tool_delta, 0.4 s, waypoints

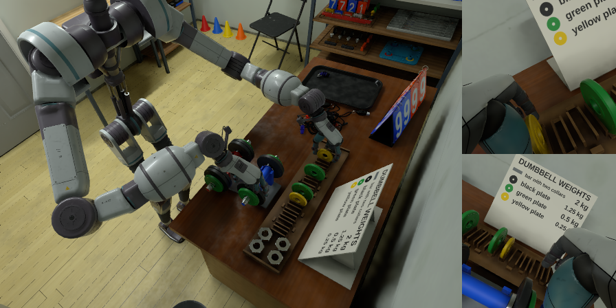R -7 920 635, 8 99 10, 84 -1 -55, 71, tips 21 -4 154, 21 120 155, 9 54 89. L 323 1031 855, -8 99 -12, -82 0 57, 44, tips 21 -14 153, 22 -100 155, 9 -56 79. Base. Camera 1090, -7 75 65, 100 9 0

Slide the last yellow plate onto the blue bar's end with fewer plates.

R554578499500501502502t500499500i500501500m500500504 L519519449499500500485t504458491i505541490m500500500 B500500500
